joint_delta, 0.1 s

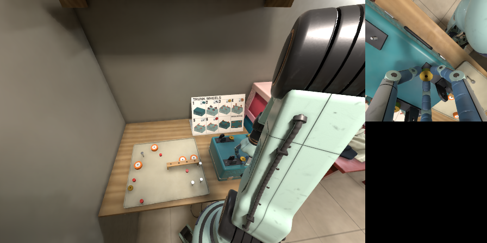R joints 67 7 139 12 33 -145, 104 -283 184, -1 0 -100, 38 93 0, 24, tips 0 -19 147, 17 9 147, -19 12 147. Torso joints 282. Base. Camera 38 160 757, 58 -44 -69, -60 -80 0

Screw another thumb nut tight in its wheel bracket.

R498500500496499760483t500507496i489495494m513491494 B500500500
